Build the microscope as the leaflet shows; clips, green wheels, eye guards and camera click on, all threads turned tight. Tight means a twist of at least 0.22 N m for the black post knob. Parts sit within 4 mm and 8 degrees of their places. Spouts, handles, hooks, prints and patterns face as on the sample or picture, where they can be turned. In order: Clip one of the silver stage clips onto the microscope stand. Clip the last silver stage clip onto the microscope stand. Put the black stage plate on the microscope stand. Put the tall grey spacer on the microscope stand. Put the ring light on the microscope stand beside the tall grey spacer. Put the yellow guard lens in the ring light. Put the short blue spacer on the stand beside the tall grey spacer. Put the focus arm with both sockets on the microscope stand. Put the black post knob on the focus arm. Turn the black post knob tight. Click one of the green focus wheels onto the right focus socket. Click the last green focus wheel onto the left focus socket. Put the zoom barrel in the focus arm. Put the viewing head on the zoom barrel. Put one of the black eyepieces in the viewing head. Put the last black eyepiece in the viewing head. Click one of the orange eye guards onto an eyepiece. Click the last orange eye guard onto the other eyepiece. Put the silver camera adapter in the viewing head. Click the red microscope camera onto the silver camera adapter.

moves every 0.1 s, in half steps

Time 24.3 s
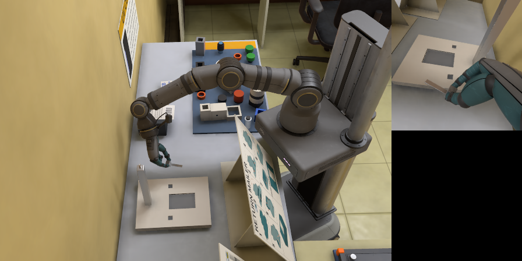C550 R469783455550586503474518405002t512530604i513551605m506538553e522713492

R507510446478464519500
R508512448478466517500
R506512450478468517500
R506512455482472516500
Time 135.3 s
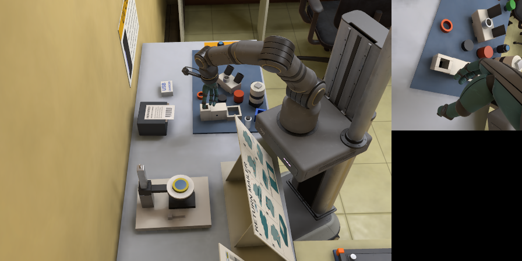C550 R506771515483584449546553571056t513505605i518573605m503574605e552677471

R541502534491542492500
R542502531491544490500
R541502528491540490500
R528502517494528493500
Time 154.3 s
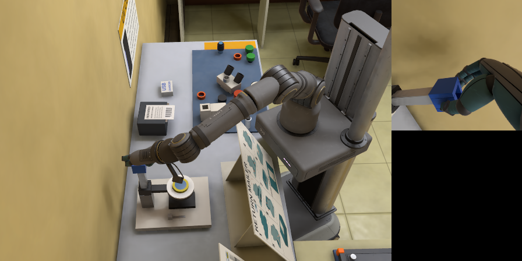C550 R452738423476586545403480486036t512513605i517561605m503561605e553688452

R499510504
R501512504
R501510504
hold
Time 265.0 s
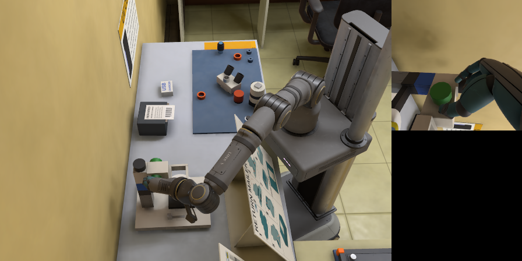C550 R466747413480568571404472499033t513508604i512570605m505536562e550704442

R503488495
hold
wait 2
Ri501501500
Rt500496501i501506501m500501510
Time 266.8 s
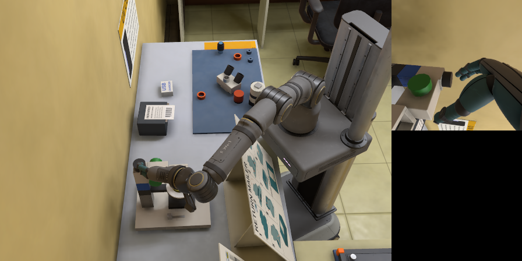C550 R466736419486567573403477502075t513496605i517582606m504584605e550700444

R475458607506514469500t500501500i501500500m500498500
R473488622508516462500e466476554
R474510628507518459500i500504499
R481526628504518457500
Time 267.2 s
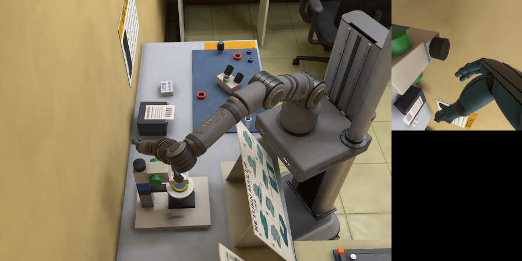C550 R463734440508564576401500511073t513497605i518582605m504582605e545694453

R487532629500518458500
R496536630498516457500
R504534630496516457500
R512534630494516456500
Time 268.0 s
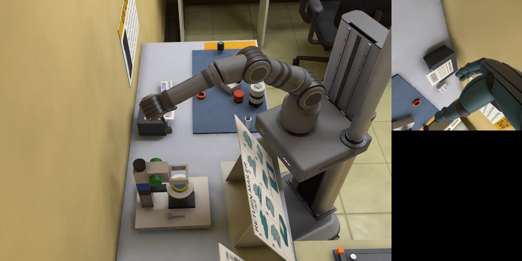C550 R468745483551555566416548525073t513497604i517582605m504582605e537689474

R546526618477514463500
R554524614473514464500
R558524608470514467500
R565524604468512470500
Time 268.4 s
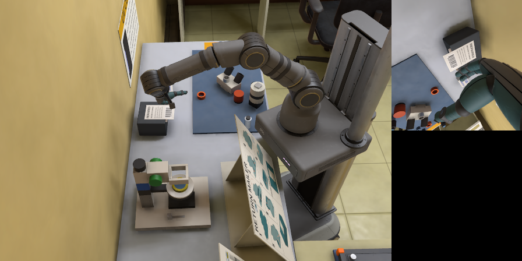C550 R479750505570550550434572521073t513497604i517582605m504582605e538685486

R570524598465512473500
R573520594462512478500
R575520587461512480500e526482568
R579518579460512484500
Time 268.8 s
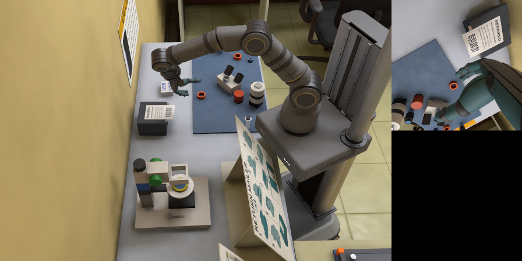C550 R493754522580549533446584507073t513497604i517582605m504582605e541682497

R581518572457512489500
R583516565457512494500
R584516559456512498500
R584514553457512504500
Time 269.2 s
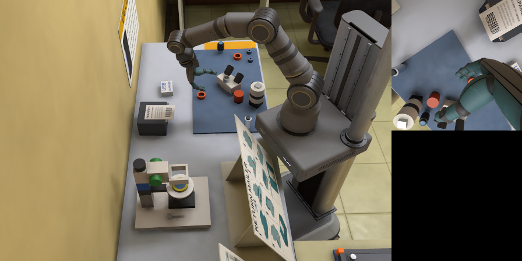C550 R508757533584553513448585487073t513497604i517582605m504582605e548679507

R582514547457514508500
R581512541458514514500
R579512537461516517500
R578510532465516523500
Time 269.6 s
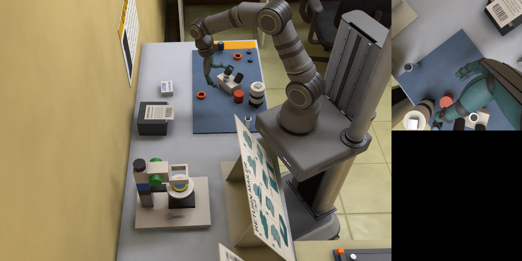C550 R523760539579561491439574472073t513497604i517582605m504582605e556676513

R574510526468516526500
R571508521471516529500
R568508520474516532500
R565508517477518536500
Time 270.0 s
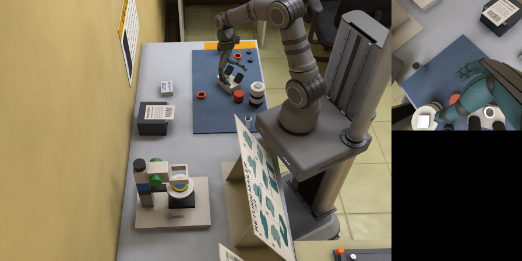C550 R535762543564572472424555467073t513497604i517582605m504582605e565673516

R563508515479518537500
R560506514484520538500
R555506511488520537500
R551504510492522538500
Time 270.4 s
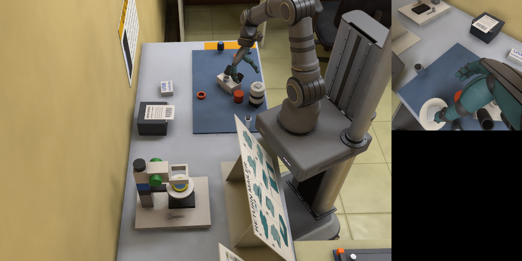C550 R545763545541581458409532473073t513497604i517582605m504582605e573671518

R548504509497522538500
R545504510501522539500
R542504509506522536500
R536504508509522531500
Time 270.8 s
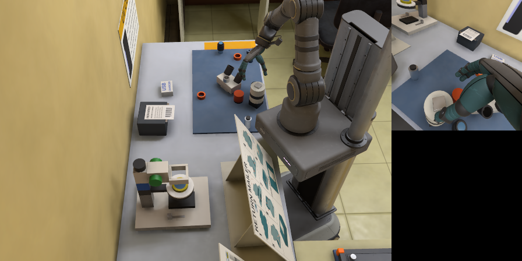C550 R553764547515588455401510486073t513497604i517582605m504582605e580670517

R529508506509520524500
R520512503507514517500
R512520497
R502520493501502504500
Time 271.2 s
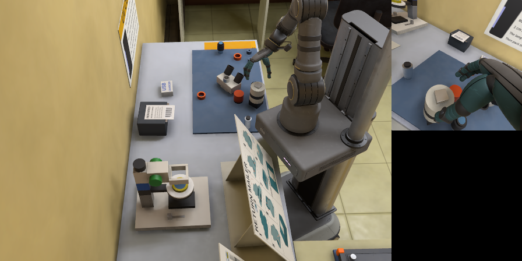C550 R556767547503591458400500495073t513497604i517582605m504582605e583669517

R498514494
hold
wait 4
R497500497
hold
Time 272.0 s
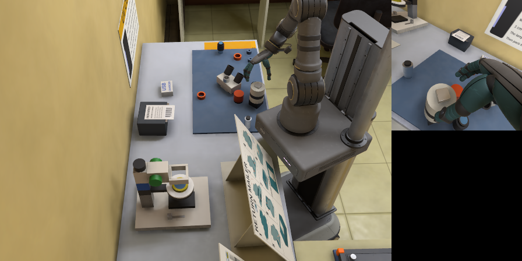C550 R556768547502591458400500495073t513497604i517582605m504582605e583670518

hold
hold
R499514496
R500530492
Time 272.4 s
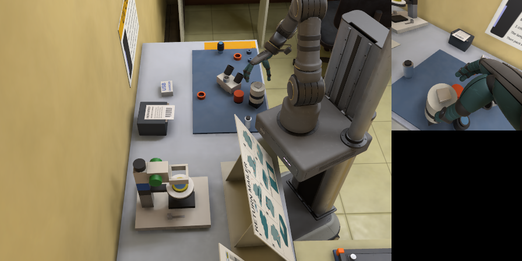C550 R556769546502591458400500495073t513497604i517582605m504582605e583670518

R499544488499498498500
R499548488
R499542488
R499530490
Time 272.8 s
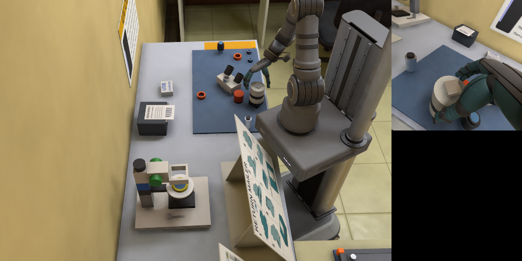C550 R556777544503590457400500494073t513497604i517582605m504582605e582673523

R498516494
hold
hold
Rt500503500i500496500m500497500
Rt500505500i500494500m500495500
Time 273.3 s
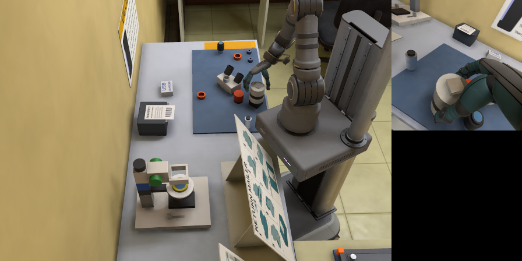C550 R556779544503590457400500494070t513498605i517580605m504581605e582673524

Rt500505500i500494500
Rt500505500i500494500m500495500
Rt500505500i500494500m500495500
Rt500505500i500494500m500495500
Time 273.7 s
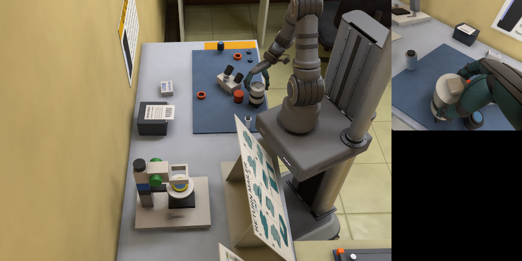C550 R556779544503590457400500494057t513504605i517573605m504575605e582673524

Rt500505500i500494500m500495500
R499500498t500499500i500499500m500495500
Rt500499500m500495500
Rt500505500i500496500m500499500
Rt501517499i500489500m500496499
Rt501527496i500483498m500492498
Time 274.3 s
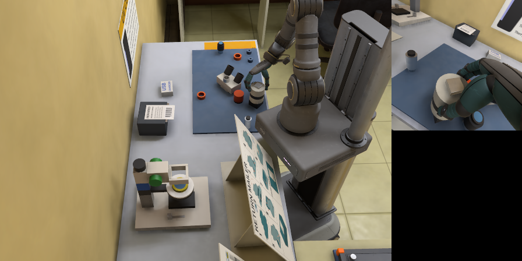C550 R556779544503590457400500494053t513506605i518572605m504572605e582673524

Rt502528495i500481497m500490498
Rt502528495i499480497m500489498
Ri499480497
Rm500489498
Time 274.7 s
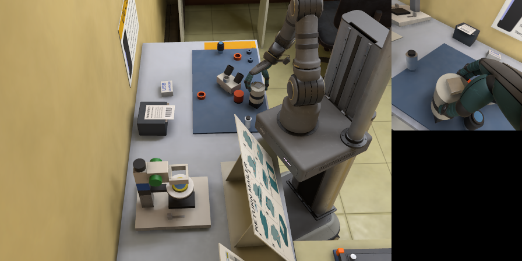C550 R556779543503590457400500494051t513507605i518571605m504571605e582673524

Rt501528495
hold
R498496501
R496478501
R494456500
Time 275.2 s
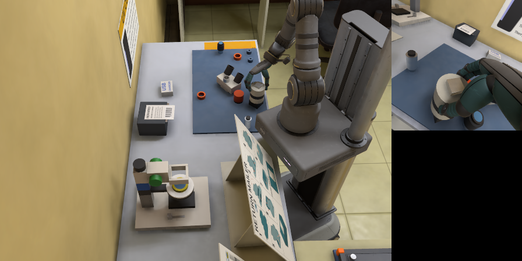C550 R556779544503590457400500494051t512507605i518570605m503571605e582673524

R480428497500496500500
R463408494500492500500
R430412487500486500500
R404428476500482500500
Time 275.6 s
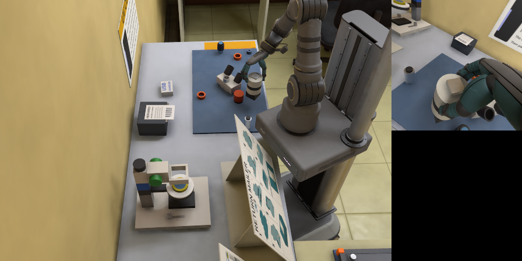C550 R550765543505591458401500490051t512507605i518570605m503571605e582668513

R389448455500480500500
R389458438500480500500
R395462424501480502500
R403462416499480502500
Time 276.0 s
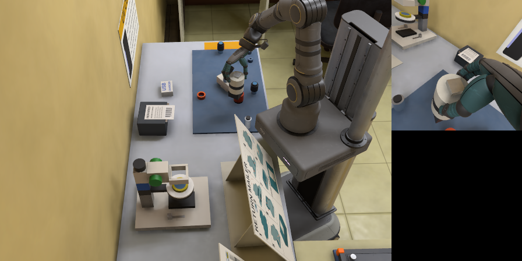C550 R533757535510591459402501479051t512507605i518570605m503571605e579666507

R409462408498480501500t504529494
R415462402498482501500
R420462396500482500500
R426462394501482502500
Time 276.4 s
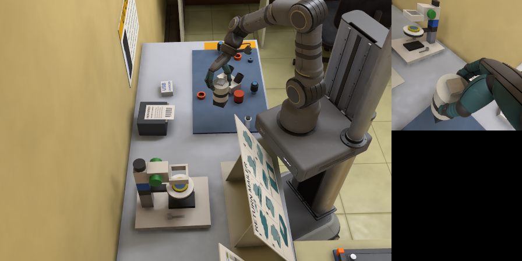C550 R517751519515590460406501467051t512507605i518570605m503571605e578665500

R429464391500482500500
R433464390498482501500
R435464390498482501500
R437462389499482502500
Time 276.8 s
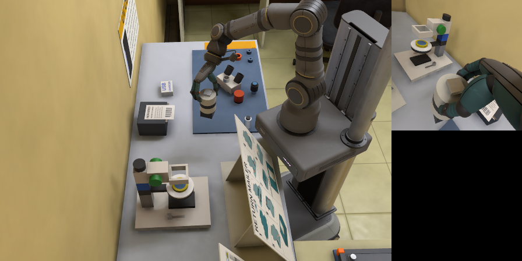C550 R505745499520591462410501456051t513507604i518570605m503571605e577665496

R438462387501482502500
R440462384500482500500
R443464383500484500500
R447464382498484501500e466508512
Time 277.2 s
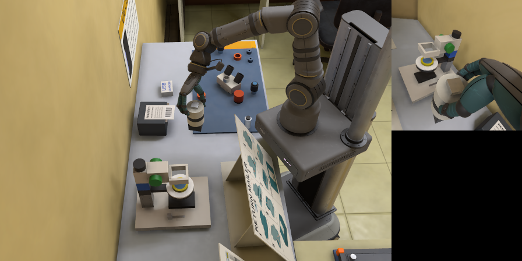C550 R493738476524591465417501445051t513507604i518570605m503571605e573665496

R453464380498484501500
R457462379498482501500
R463464378499482502500
R466466376499484502500
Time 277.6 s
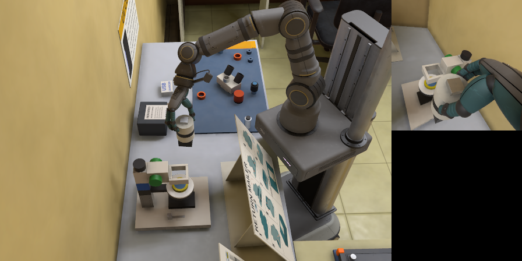C550 R485732454528590468423501436051t513507604i518570605m503571605e565668498

R473470379498484501500
R479472385500484500500
R486480400500486500500
R489488418499490502500
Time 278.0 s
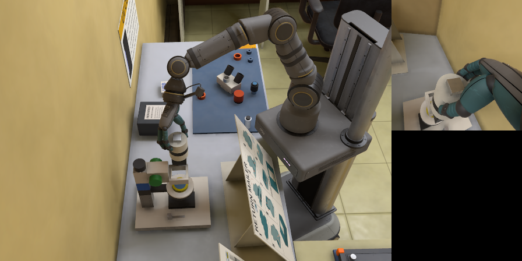C550 R481727433531590471430501428051t513507604i518570605m503571605e555672495

R493502448498494501500
R497512476
R498512494
hold
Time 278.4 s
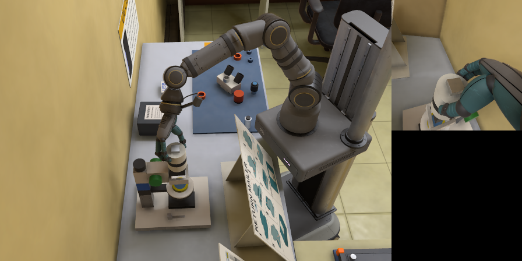C550 R481729426532590471432501427051t513507604i518570605m503571605e551674493

hold
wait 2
R501498502
R499500502502500499500
R498504501505500496500
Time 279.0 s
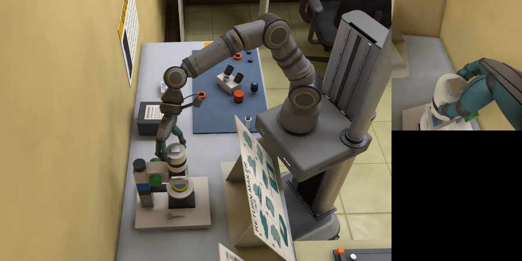C550 R481729426532590471432501427051t513507604i518570605m503571605e551674493

R496506499509502493500
R495508497510502493500
R496508499509500493500
R498508501
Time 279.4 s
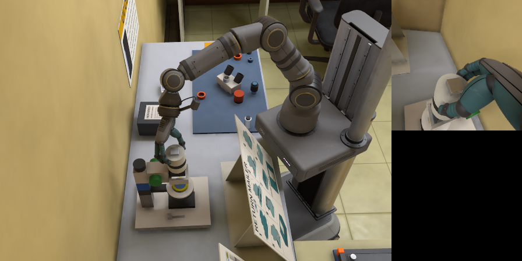C550 R480731426535590476432507427051t513507604i518570605m503571605e549675492

R498508499
R494502495
R494498495498500501500
R498498501495500504500
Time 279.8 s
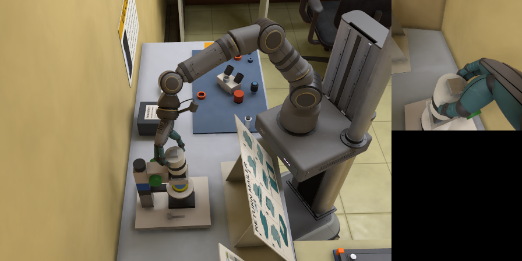C550 R480732425536590477432508427051t513507604i518570605m503571605e548676491

R504500507492500509500
R507500510490502509500t500529495m501490499
R507502510490502509500
R504506507
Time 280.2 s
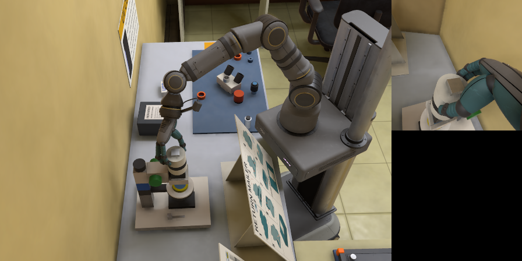C550 R480733426532591473432502427051t513507604i518570605m504570605e550674494

R501508504
R501510502
R501510502
R501510502
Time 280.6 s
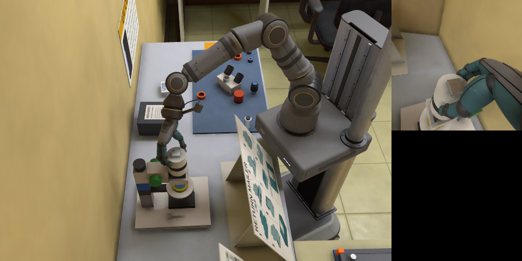C550 R481735426531591471431500427051t512507604i518570605m504570606e551674494

R501510502
R501510502
R501510502t504529495i499481497
R501510502
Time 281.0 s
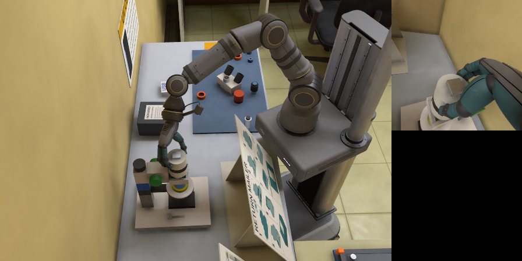C550 R481737427531590471431500427051t512507604i518570605m504571606e550675495

R501510502
R501510502
R501508502
hold
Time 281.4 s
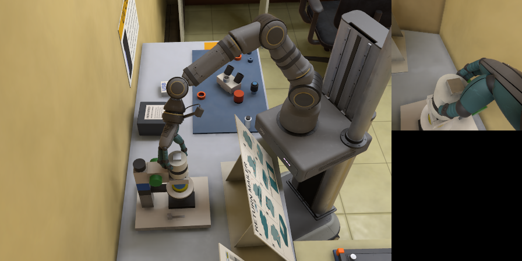C550 R481740427531591471431500427051t512507604i518570605m504570606e549675495

hold
R499502502t502525496i499483498m500491498
Rt501511500i499493500m500496500
Rt500499500i500501500m500501500
Rt500499500i500501500m500501500
Rt500498500i500501500m500502500
R500500500t500498500i500502500m500502500
R500500500t500495500i500504500m500504500
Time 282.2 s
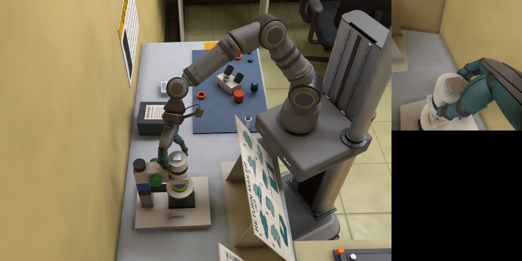C550 R481740427531591471431500427057t513504605i518573605m504573606e549675495

Rt500493500i500509500m500508500
Rt500495500i500506500m500506500
Ri500503500
hold
Rt500501500
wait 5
R501500502
hold
hold
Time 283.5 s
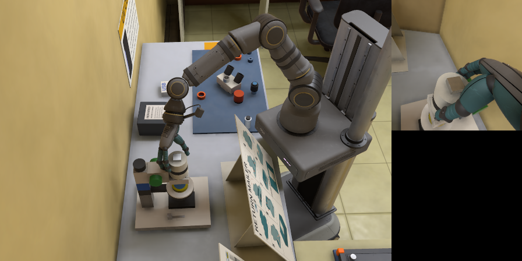C550 R481740427531591471431500427069t513499605i518580605m504580606e549675495

hold
R493482506
R487464514
R482450526
R483450540502500501500
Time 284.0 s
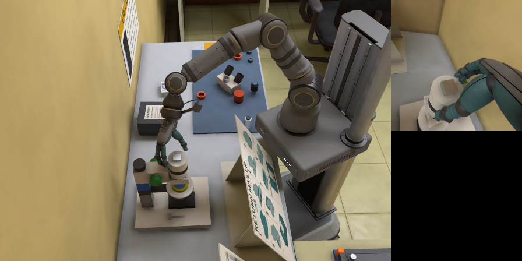C550 R480736428531591471431500427069t513499605i518580605m504580606e550675495

R487464570503500503500
R492482596506502505500t500497500i500502500m500502500
R498502617506504507500
R504516624508504506500
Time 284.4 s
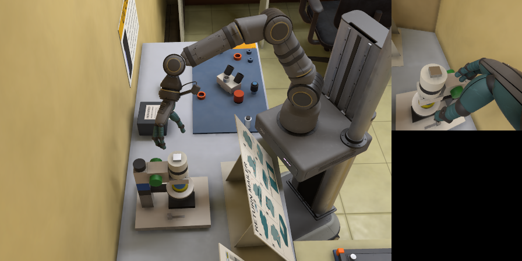C550 R478731444528592473430500428072t513497605i518582605m504581606e555672498

R507526627508504506500
R511532624508502506500
R515534623508502506500
R518534622508502506500
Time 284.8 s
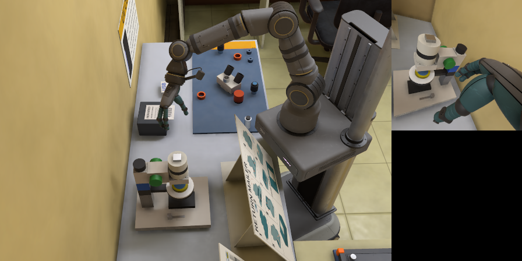C550 R479736467523594476429500430074t513496605i518582605m504582606e560670502

R523534622508504506500
R525534622508504506500
R530534620508504506500
R534534617508504506500
